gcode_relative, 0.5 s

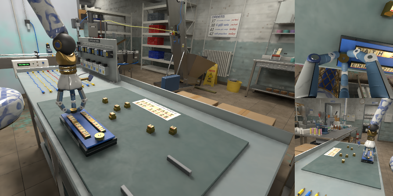R 383 -81 62, 0 0 -100, -32 -95 0, 27, tips 0 -21 144, 19 6 144, -18 13 145. Base. Camera 223 -724 346, 61 71 -35, 76 -64 4

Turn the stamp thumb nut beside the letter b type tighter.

G91 G1 X1.9 Y-66.2 Z17.3 A0.0 B0.1 C5.6 S32.8
M100 (thumb) 0.0 -3.4 1.2
M100 (index) 4.7 4.3 2.3
M100 (middle) -3.0 0.2 1.1
